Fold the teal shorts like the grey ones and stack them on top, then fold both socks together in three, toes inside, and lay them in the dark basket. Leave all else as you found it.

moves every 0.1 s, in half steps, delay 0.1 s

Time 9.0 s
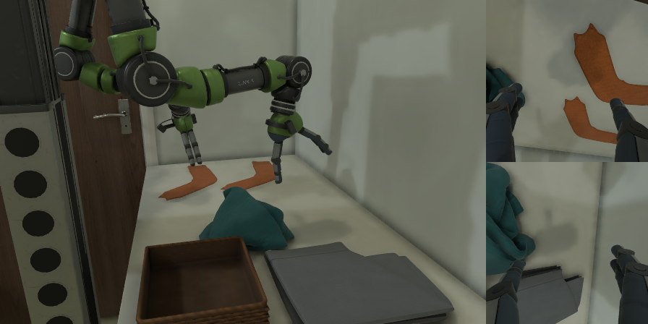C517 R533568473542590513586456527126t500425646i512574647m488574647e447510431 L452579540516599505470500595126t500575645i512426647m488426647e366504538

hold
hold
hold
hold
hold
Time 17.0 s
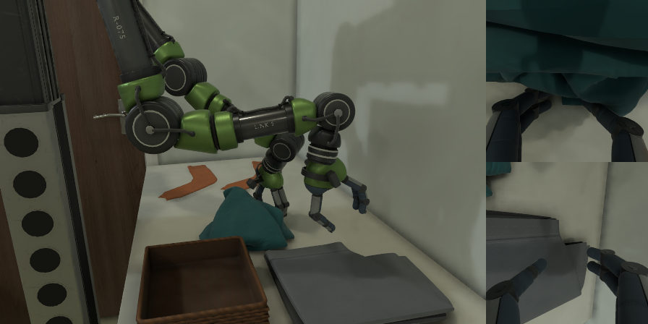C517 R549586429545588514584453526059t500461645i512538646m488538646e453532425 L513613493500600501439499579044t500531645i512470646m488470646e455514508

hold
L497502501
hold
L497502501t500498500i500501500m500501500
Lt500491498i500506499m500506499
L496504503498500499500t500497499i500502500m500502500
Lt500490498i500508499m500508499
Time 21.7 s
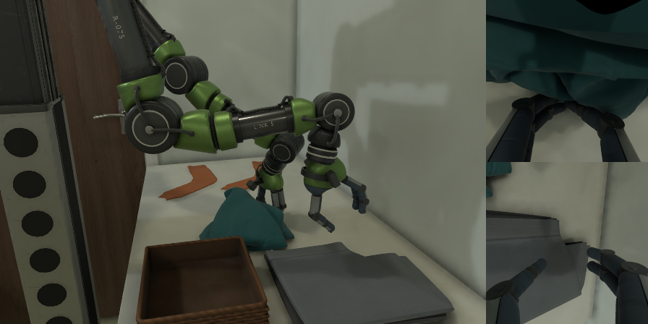C517 R549586429545588514584453526059t500461645i512538646m488538646e453532425 L514614493500600500439500579000t500505641i512492645m488492645e456513507

Lt500485492i500515493m500514493
hold
L495502502
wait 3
L505498512500496500500
L515492523501492498500
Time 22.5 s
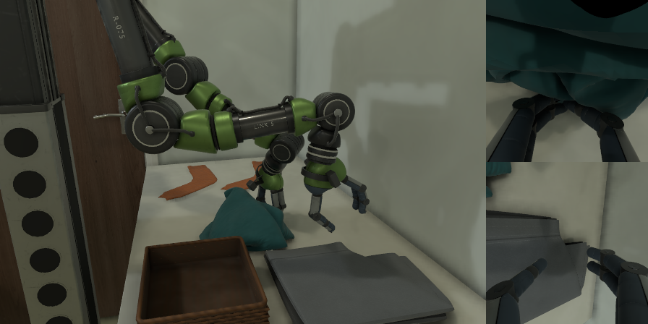C517 R549586429545588514584453526059t500461645i512538646m488538646e453532425 L514614493501600500439500579000t500504641i512493645m488495644e456513507

L526484533502490496500
L530480538500488496500
L529478540501486494500
L524478541501482494500m500510495
L516480544502480492500
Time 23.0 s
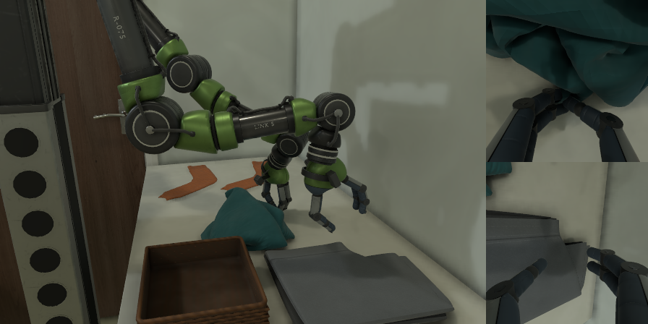C517 R549586429545588514584453526059t500461645i512538646m488538646e453532425 L519612499503600501433501574000t500503640i512493644m488498643e458512510

L508482547500476491500
L501486550499472488500
L499486554497470487500
L498486557497468487500i500515493
L497486559497466487500
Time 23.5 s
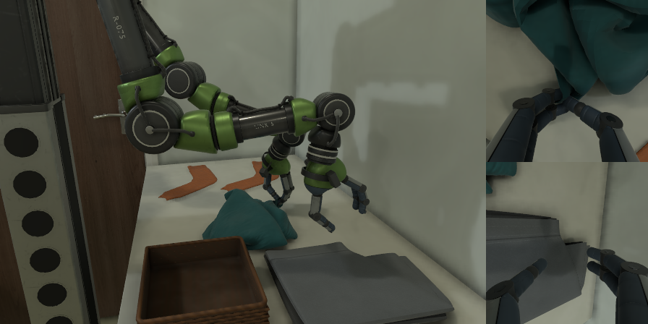C517 R549586429545588514584453526059t500461645i512538646m488538646e452532425 L522608509510600502421507560000t500503640i512493644m488498643e453517517

L495486558498466486500
L492488559498466486500
L491488556497466487500
L490490554497468487500
L490492551497470487500
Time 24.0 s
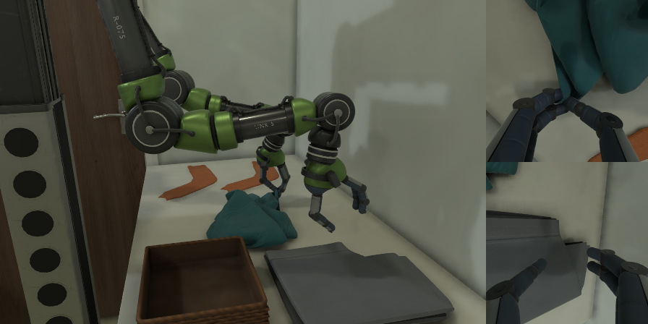C517 R549586429545588514584453526059t500461645i512538646m488538646e453532425 L521605522519598504409516538000t500503640i512493645m488498643e444523524

L490494546497472487500
L488496541498474490500
L489498535497478492500
L491498531499480493500
L491498527499484493500
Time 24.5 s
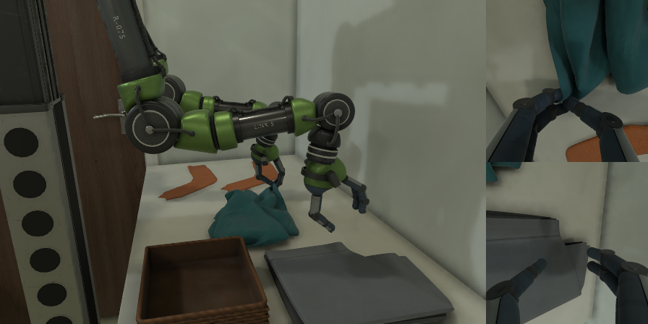C517 R549586429545588514584453526059t500461645i512538646m488538646e453532425 L520604532526596507405524517000t500502640i512493645m488498643e438526528

L491498522501486494500
L492498520500488496500
L494498512499492497500
hold
hold
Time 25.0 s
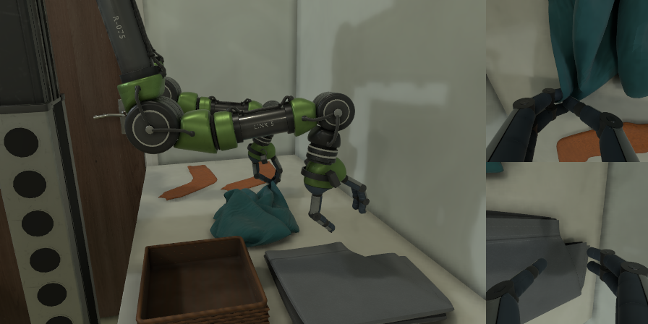C517 R549586429545588514584453526059t500461645i512538646m488538646e453532425 L518604537529595509404528507000t500502640i512493645m488498643e434528530

hold
R495500509500502500500
R491502518501504503500t500501500
R487504529500504504500i500499500m500499500
R485506533500504504500i500499500m500499500
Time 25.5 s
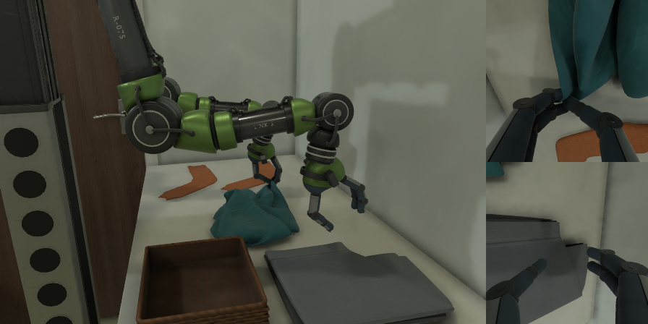C517 R549586431544589514585454525059t500462646i512538646m488538646e452532425 L518604537529595509404528507000t500502640i512493645m488498643e434528530

R483508538502506505500t500504500i500497500m500497500
R483510543502508505500t500502500
R480510548501508507500t500506499i500495500m500495500
R476512555503508508500t500501500i500498500m500498500
R473516561502510510500t500505500i500497500m500497500
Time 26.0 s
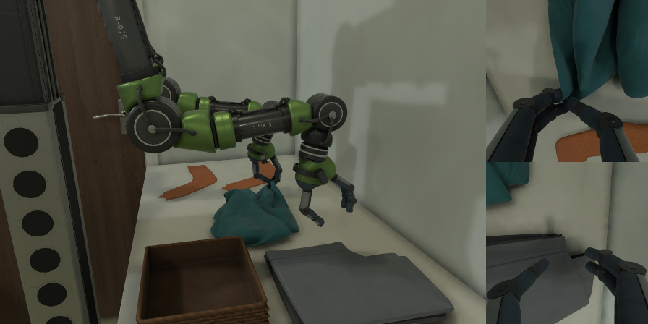C517 R545588440541591512588458521051t500466645i512534647m488534647e452532426 L518604537529595509404528507000t500502640i512493645m488498643e434528530

R472518567502512510500t500500501i500499500m500499500
R471520569502512510500t500504500i500497500m500497500
R471520570503512511500t500501500i500499500m500499500
R469522569503512513500t500499500i500499500m500499500
R470520568502512514500t500499500i500499500m500499500
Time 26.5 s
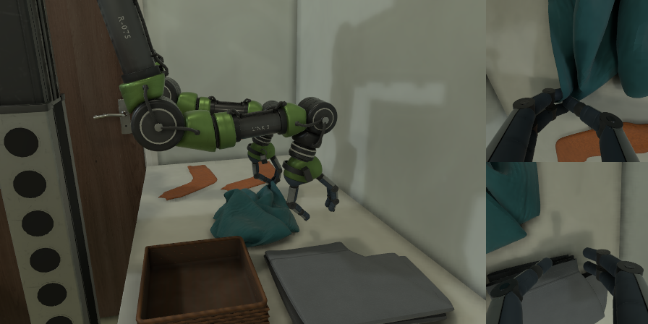C517 R539593455535593510593464512046t500469646i512532647m488532647e452532429 L518604537529595509404528507000t500502640i512493645m488498643e434528530

R470520563500512513500
R473520558499512515500t500501500
R476518551499510515500
R479516545499508515500
R482514540500508513500
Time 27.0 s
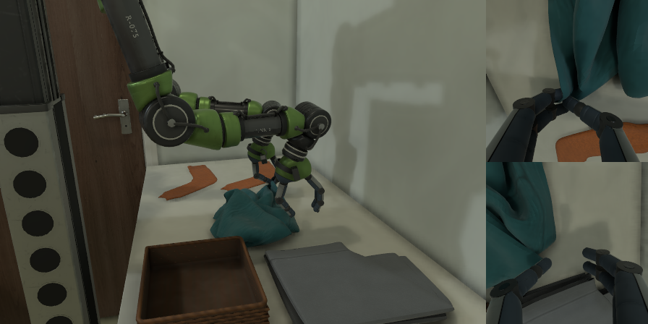C517 R533598468524597506597475503046t500468646i512531647m488531647e456531433 L518604537529595509404528507000t500502640i512493645m488498643e434528530

R483514534499508511500i500499500m500499500
R485512528500506509500
R485510524501504507500
R490506515
R494502508501502503500
